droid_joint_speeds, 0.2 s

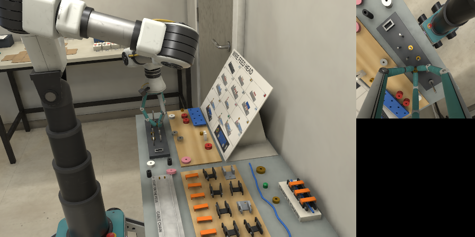R joints 75 15 -117 121 61 -73 0, 340 67 51, 0 0 -100, -41 91 0, 8, tips 0 -11 199, 9 5 199, -9 5 199. Torso joints 485. Camera 279 -1098 715, 11 87 -49, 99 -15 -5

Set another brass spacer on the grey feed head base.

[-0.04, -0.01, -0.03, -0.04, -0.04, 0.02, -0.01, 1.00, 0.000, 0.000, 0.000, -0.002, 0.006, 0.000, -0.007, -0.003, 0.000, 0.000]
